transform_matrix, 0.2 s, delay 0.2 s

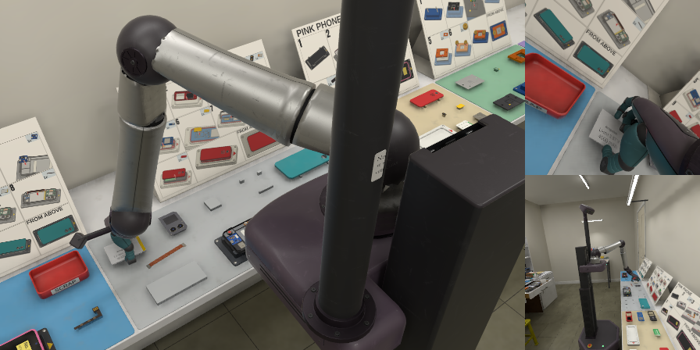R 512 280 9, 2 0 -100, 100 -4 2, 34, tips 15 13 112, 15 80 112, 7 44 71, -10 40 63, -21 40 58. Base. Camera -321 424 904, 64 -40 -66, -55 -84 -2
matrix: 0.044 0.999 0.020 0.512 0.999 -0.044 -0.002 0.280 -0.001 0.020 -1.000 0.009; gripper: 0.034; thumb: 0.015 0.013 0.112; index: 0.015 0.080 0.112; middle: 0.007 0.044 0.071; ring: -0.010 0.040 0.063; little: -0.021 0.040 0.058
base: 0.000 0.000 0.000

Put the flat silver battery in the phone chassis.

matrix: 0.044 0.999 0.019 0.512 0.999 -0.044 -0.002 0.280 -0.002 0.019 -1.000 0.013; gripper: 0.018; thumb: 0.015 0.017 0.111; index: 0.016 0.077 0.112; middle: 0.007 0.044 0.069; ring: -0.010 0.041 0.062; little: -0.021 0.039 0.056
